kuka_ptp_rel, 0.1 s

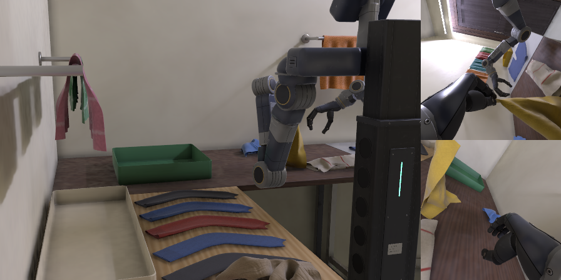R joints 34 51 -40 84 74 -84 -41, 549 -119 133, 10 24 -97, 41 87 26, 40, tips 15 19 124, 21 74 126, 4 74 126, -13 75 122, -28 77 109. L joints 21 24 -8 140 68 -97 -55, 373 76 250, 69 -32 -65, 2 91 -42, 0, tips 14 -44 125, 21 -56 127, 4 -47 126, -13 -47 121, -28 -49 109. Torso joints 475. Base. Camera -1263 833 468, 95 -25 -19, -25 -97 0

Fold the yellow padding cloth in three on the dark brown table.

R: PTP_REL {A1 0.60, A2 -0.41, A3 -0.68, A4 0.96, A5 0.06, A6 0.48, A7 2.48}
R: GRIP(40.3)
L: PTP_REL {A1 0.14, A2 0.32, A3 0.15, A4 -0.22, A5 0.28, A6 -0.13, A7 0.05}
